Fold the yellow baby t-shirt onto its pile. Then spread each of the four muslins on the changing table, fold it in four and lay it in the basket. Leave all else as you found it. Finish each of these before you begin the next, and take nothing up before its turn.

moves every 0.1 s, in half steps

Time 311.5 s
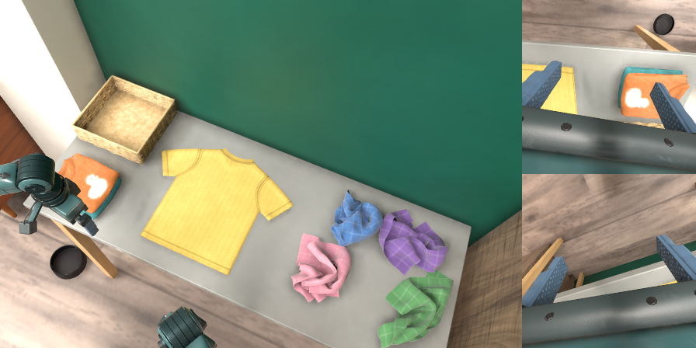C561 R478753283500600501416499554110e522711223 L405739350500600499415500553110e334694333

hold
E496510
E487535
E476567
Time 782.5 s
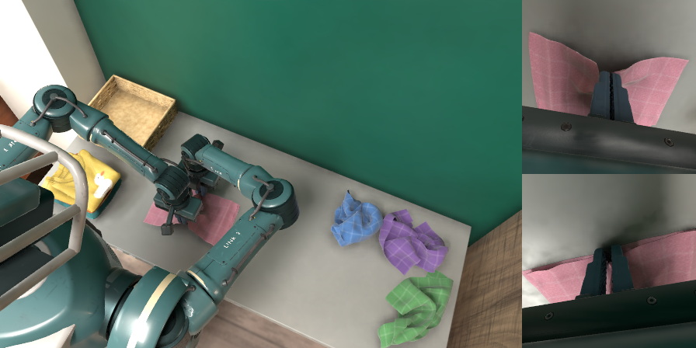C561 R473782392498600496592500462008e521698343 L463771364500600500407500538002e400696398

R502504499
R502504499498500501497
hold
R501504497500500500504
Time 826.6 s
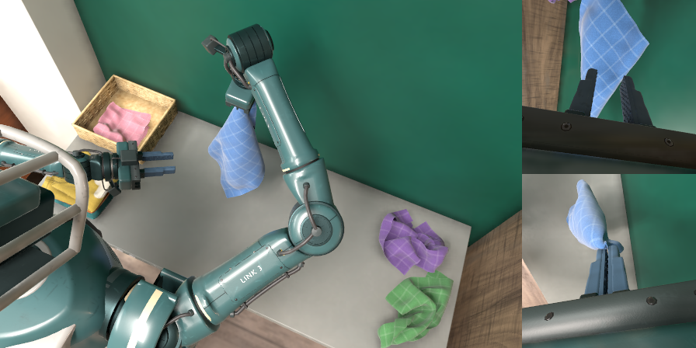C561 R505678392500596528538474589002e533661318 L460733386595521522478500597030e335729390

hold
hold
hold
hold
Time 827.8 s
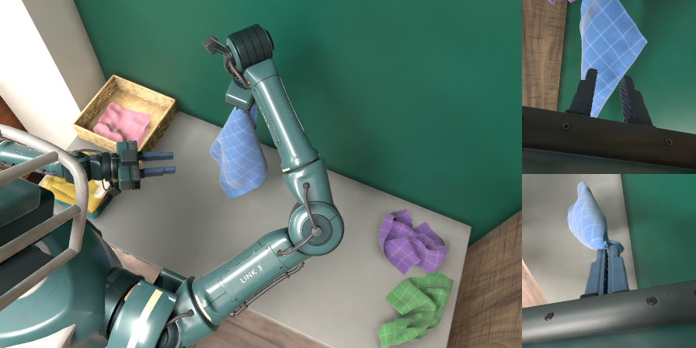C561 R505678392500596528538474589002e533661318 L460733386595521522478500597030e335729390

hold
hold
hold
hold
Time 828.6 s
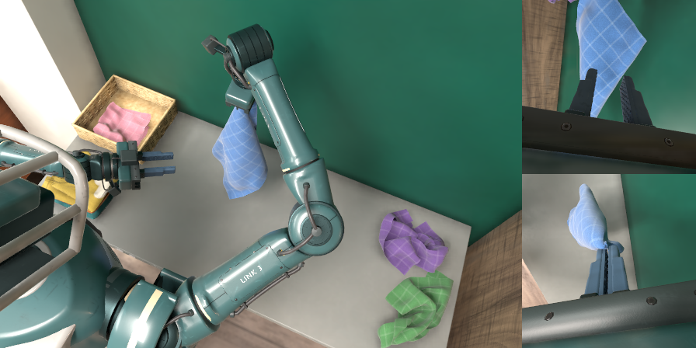C561 R505678392500596528538474589002e533661318 L460733386595521522478500597030e335729390

hold
hold
hold
hold
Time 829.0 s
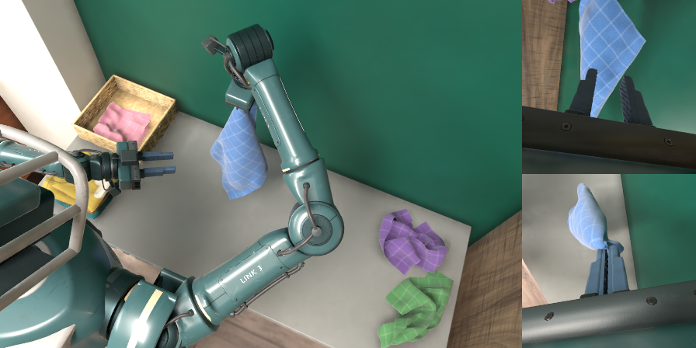C561 R505678392500596528538474589002e533661318 L460733386595521522478500597030e335729390

hold
hold
hold
hold
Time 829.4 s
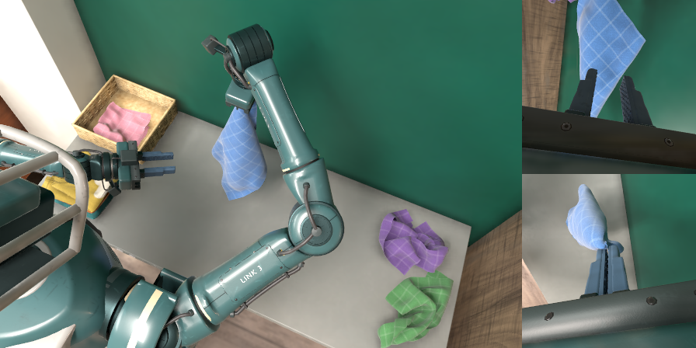C561 R505678392500596528538474589002e533661318 L460733386595521522478500597030e335729390

hold
hold
hold
hold
L505510528499516498503
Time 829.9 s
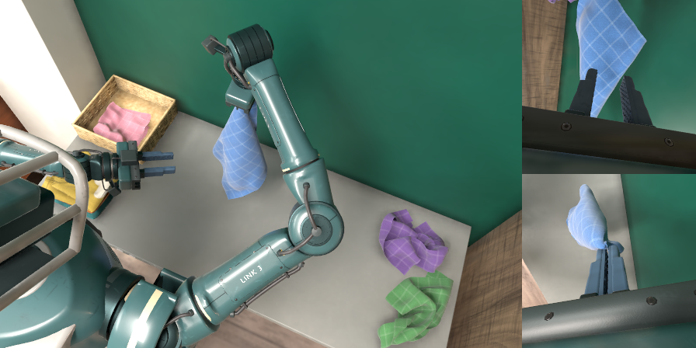C561 R505678392500596528538474589002e533661318 L460733386595521522478500597030e335729390

L510516554497532497506
R500500500 L511516567496536495500
L511514563497532493500
L512514554499528494500
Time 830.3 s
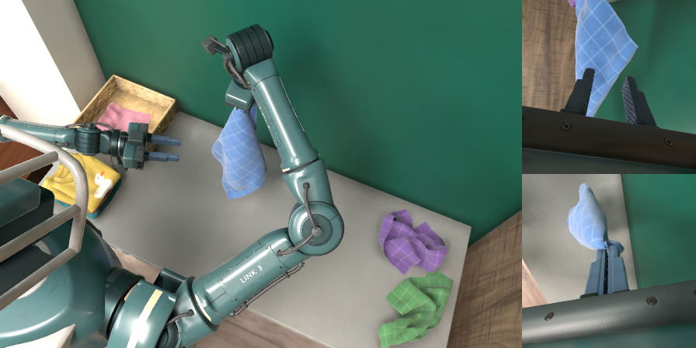C561 R505678392500596528538474589002e533661317 L463736399598517498501503600036e335712397

L513514547499528494504
L516514539500526496500
L518516532501526497500
L520516526503524497500
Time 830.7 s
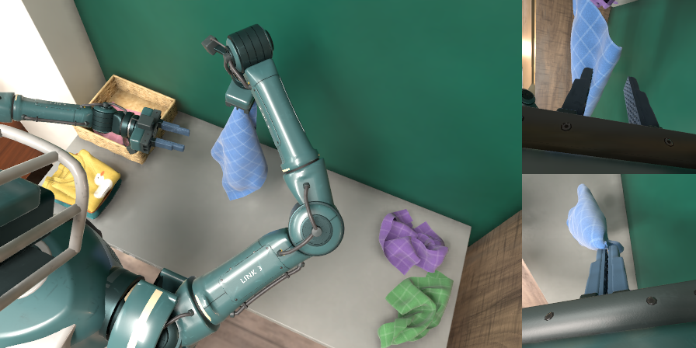C561 R505678392500596528538474589002e533661317 L466740408597514478521502598040e346702403

L523514523502522495500
L521512515500516496500
L520512507501510497503
L522510500501506497500
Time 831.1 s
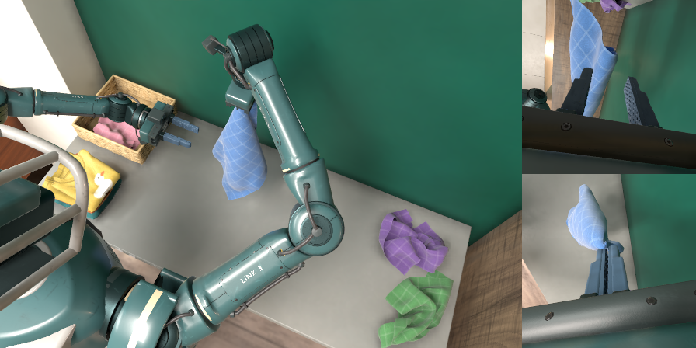C561 R505678392500596528538474589002e533661317 L470742411594511466534500594043e357703405

L524508494
L531506491
L537504489
L541504485
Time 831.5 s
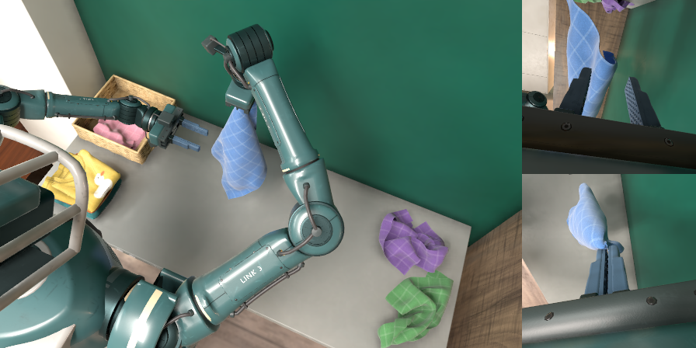C561 R505678392500596528538474589002e533661317 L477744410593510465535500594043e363706405

L546506480
L550504479
L550500479
L532500489
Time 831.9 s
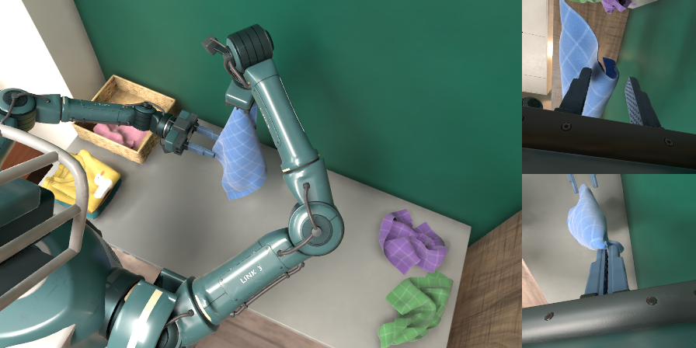C561 R505678392500596528538474589002e533661317 L487745405593510465535500594043e371708404

hold
hold
hold
hold
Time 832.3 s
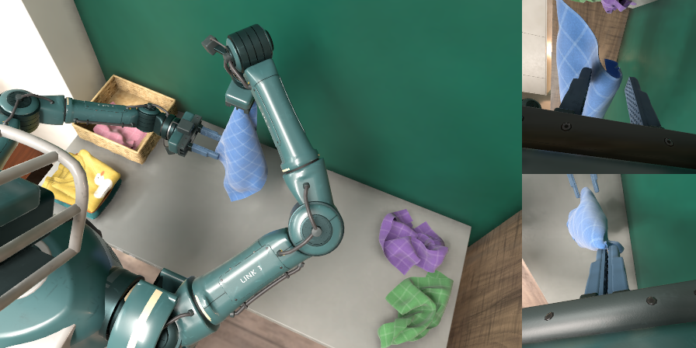C561 R505678392500596528538474589002e533661317 L489745405593510465535500594043e373708404

hold
hold
hold
hold
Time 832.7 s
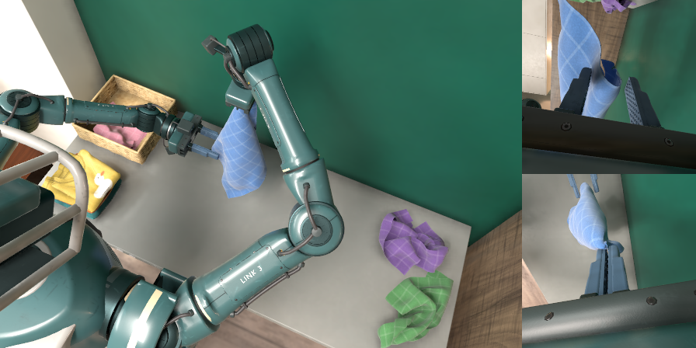C561 R505678392500596528538474589002e533661317 L489745405593510465535500594043e372708404

hold
hold
hold
hold
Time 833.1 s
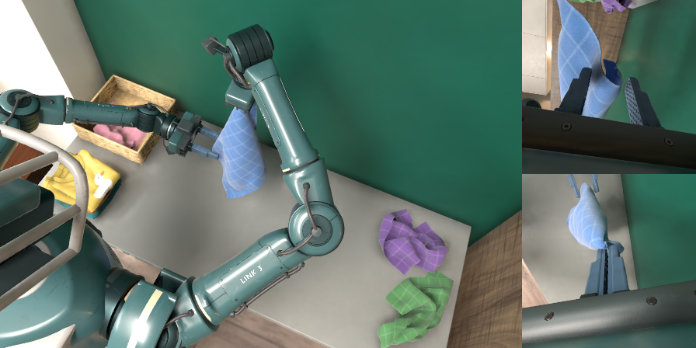C561 R505678392500596528538474589002e533661317 L489745405593510465535500594043e372708404

hold
hold
hold
hold
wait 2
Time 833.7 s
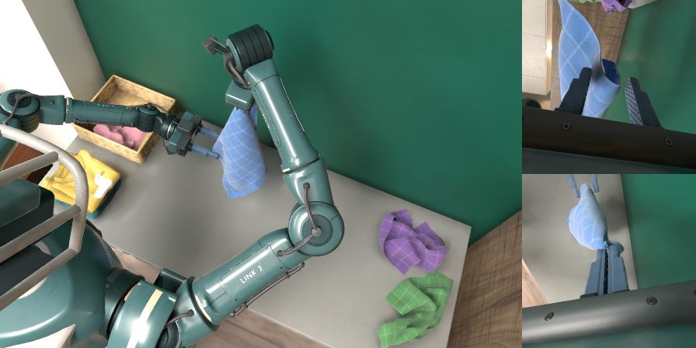C561 R505678392500596528538474589002e533661317 L489745405593510465535500594043e372708404

hold
hold
hold
R500500500501504502500 L476498510
R502500499499510503500 L451494518500498500497
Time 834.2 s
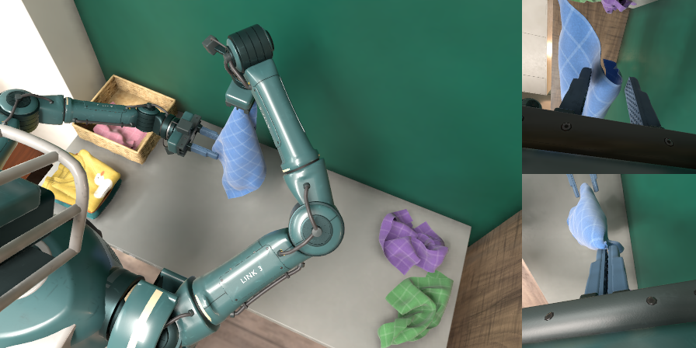C561 R506678392500596528539474588002e533661317 L487745406593510465535500594043e371708404

R500498500499514503500 L442492522
R500498500500514504500 L448492520
R502500499500516504500 L455494517
R504500498500518504500 L462494512498500501500
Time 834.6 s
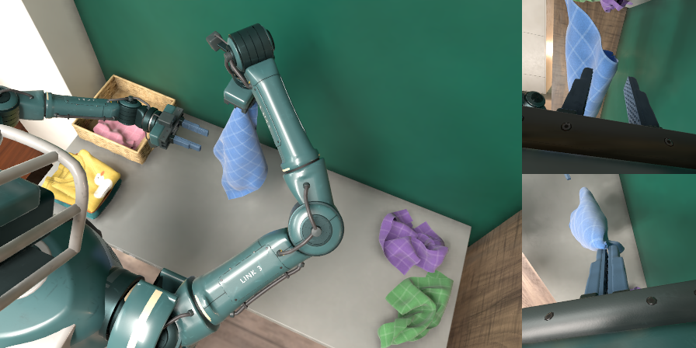C561 R506677392500596527549476584002e533661317 L475743410594510466534500594040e361706405

R502498499502518506500 L468494507498498501500
R502498499501520506500 L473494503500496500500
R502500499501522506500 L476496499500496500500
R502500499501524506500 L475496498501496502497
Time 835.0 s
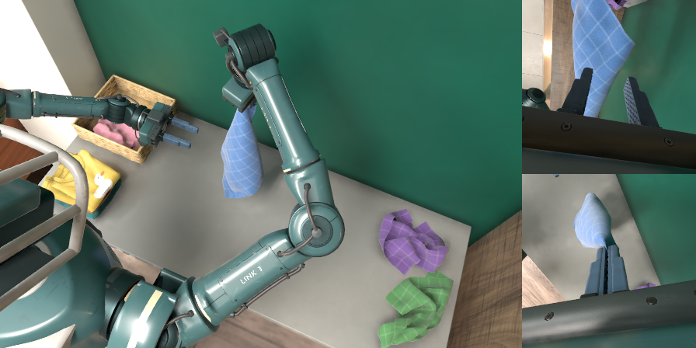C561 R506677392500596528562478575002e534661317 L469742411594511469531501595040e354704404

R502500499501524506500 L473494494501494502500
R502498499501526506500 L473494492501494502500
R502498499499528509500 L474496489499492503500
R502500499499528509500 L473496488500492504500
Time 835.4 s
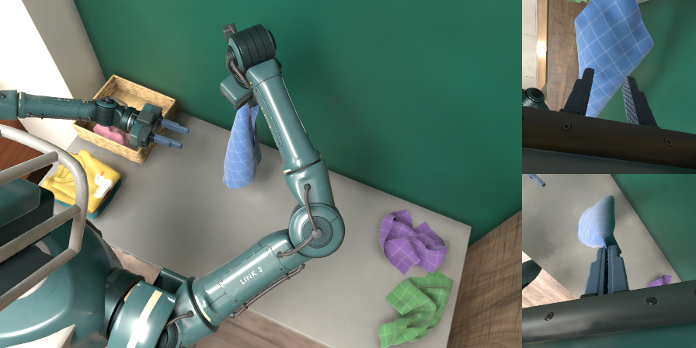C561 R507677392500596528577482561002e534661317 L463741409596512474526501596037e346703402

R504500498501528508500 L473494483502492504500
R504500500501530508500 L473494483501490502500
R504500500499532509500 L474496480501490502497
R502500499499532509500e498490494 L474496480501490502500
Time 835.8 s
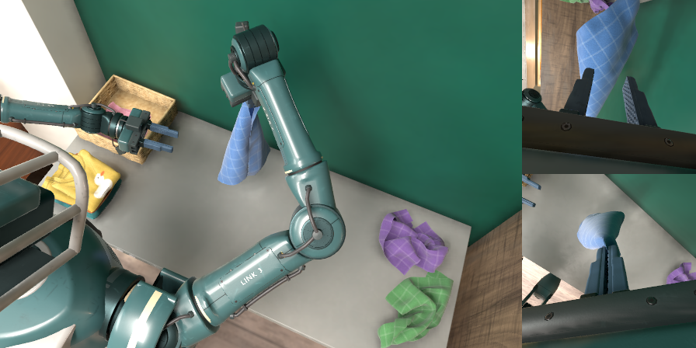C561 R507677392500596528590488542002e534661316 L457740405597515481519501598034e337703400

R502500499499532509500 L474496480501490502500
R502498499501532508500 L475496478499490503500
R502500499499534509500 L477496477501490502500
R502500499500534511500 L479496481501490502500
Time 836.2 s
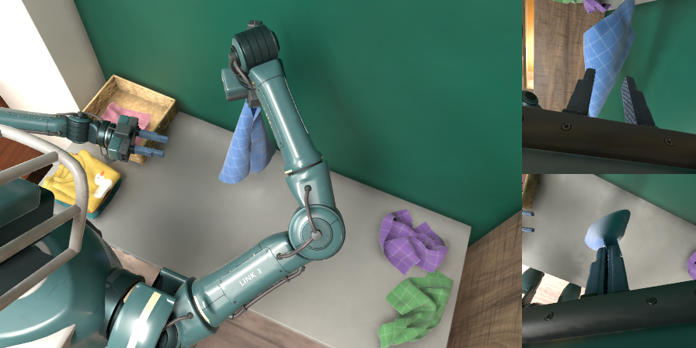C561 R508677391500596528598494518002e533659315 L452739401598516489511501599034e329704395

R502498499500534511500 L479498481501490502497
R504498500501534508500 L481496480500490500500
R503500501501534508500 L483496481500490500500
R502500499500536511500 L484496483500492500500
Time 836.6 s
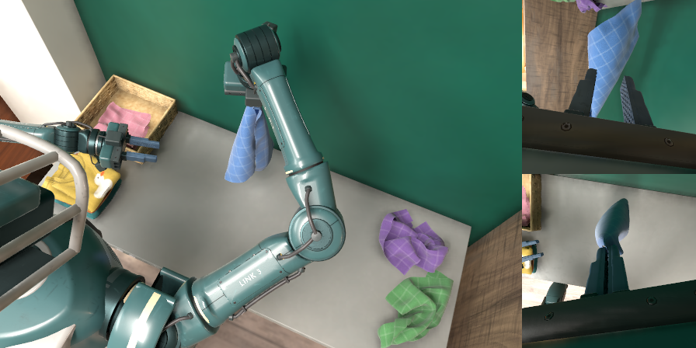C561 R508677391500596528600502492002e534659314 L448738396598517496504501600031e322708391

R502500499500534511500 L485498485500494500500
R504500498499534509500 L487498486500494500500
R502500499499534509500 L491498489500494500500
R502500499499534509500 L492498491502494499500
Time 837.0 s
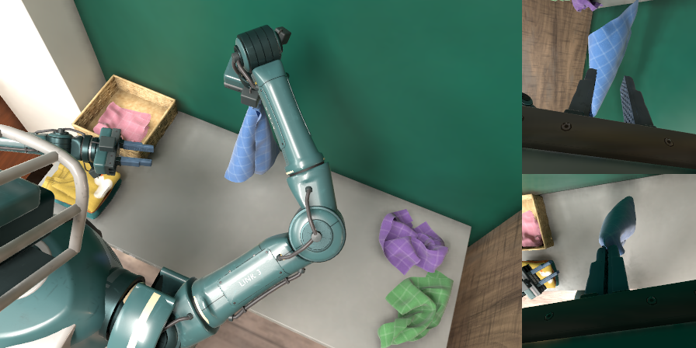C561 R509677391500596528594509467002e534658314 L445737393598518501499500600031e318712387

R503500501501532508500 L493498494
R503498501501532508500 L497500497500498500500
R502500499499530509500 L499500498
R500500500499530509500
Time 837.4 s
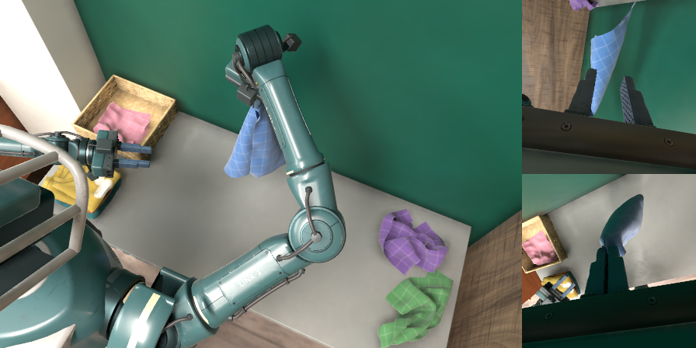C561 R509677391500596528582516446002e534658314 L444737392598517503497500600031e317714385

R500500500501532508500
R502500499501532508500
R502500499499530509500e499492494
R502500499500530511500
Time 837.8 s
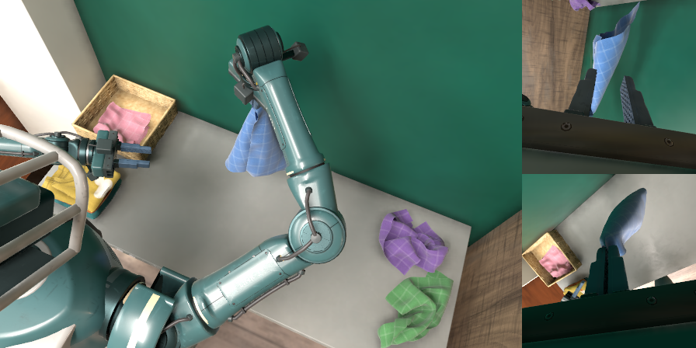C561 R510677391500596528566521428002e533657313 L444737392598518503497500600031e317713385

R500500500501530508500
R503500501499532509500
R503500501499532509500
R502500499501532508500
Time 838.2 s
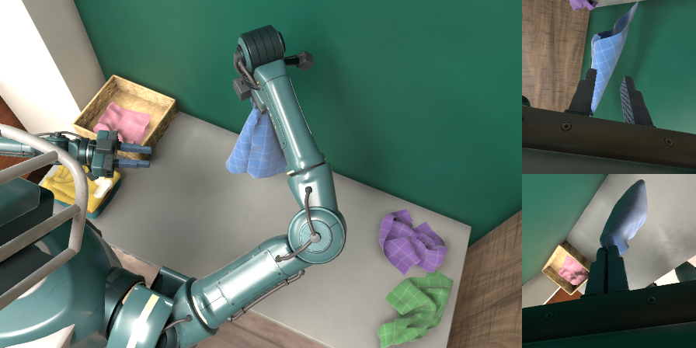C561 R510677391500596528546525415002e533656313 L444737392598517503497500600031e317713385

R500500500501530508500
R500500500499530509500
R501500502499532509500
R503500501499532509500
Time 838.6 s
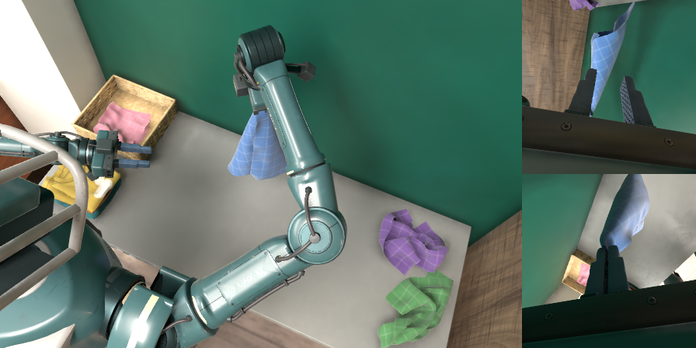C561 R510677391500596528523527406002e533656312 L444737392598517503497500600031e317713385

R502500499501530508500
R502500499501532508500
R500498500500532511500
R500498500500530511500
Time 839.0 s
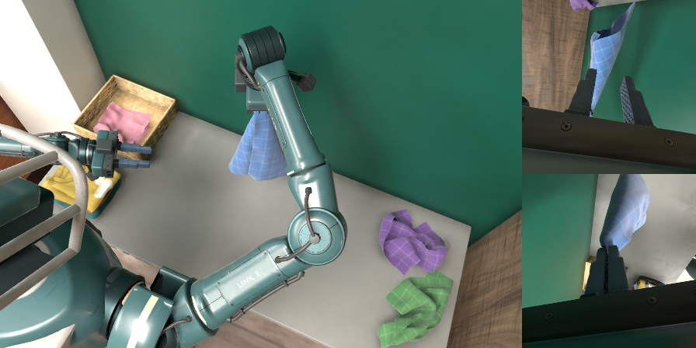C561 R510677391500596528498528404002e533656312 L444737392598517503497500600031e317713385

R501500502501532508500
R501500502501532508500
R500500500499530509500
R502500499499528509500e496492495
